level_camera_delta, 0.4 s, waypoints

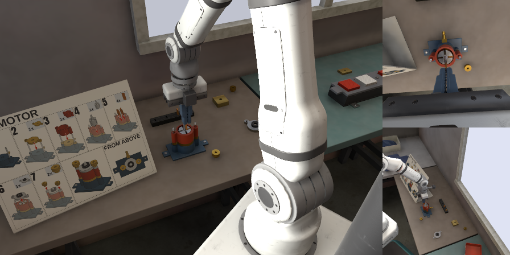R -29 561 695, 0 100 0, 93 0 37, 2. Camera 698, -2 65 76, 100 3 0

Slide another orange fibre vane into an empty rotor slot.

R500516500500501500501
